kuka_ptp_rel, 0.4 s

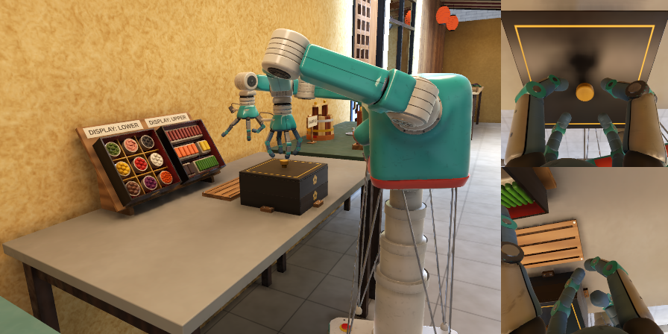R joints 89 42 -66 73 92 -98 -145, 555 -176 955, -1 -1 -100, -97 -26 1, 105, tips 0 -99 105, 9 0 123, 0 19 91, -8 0 123. L joints 112 38 -92 106 -69 73 19, 387 45 941, -1 0 -100, 41 -91 0, 60, tips 0 37 123, 36 0 123, 0 -36 123, -37 0 123. Torso joints 371. Base. Camera 222 1207 1188, 23 -94 -24, -97 -22 -4

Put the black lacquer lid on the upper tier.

R: PTP_REL {A1 -0.02, A2 0.00, A3 0.00, A4 -0.07, A5 0.00, A6 0.01, A7 -0.07}
L: PTP_REL {A1 3.07, A2 5.78, A3 3.30, A4 2.10, A5 4.49, A6 4.74, A7 -2.06}
L: GRIP(59.8)
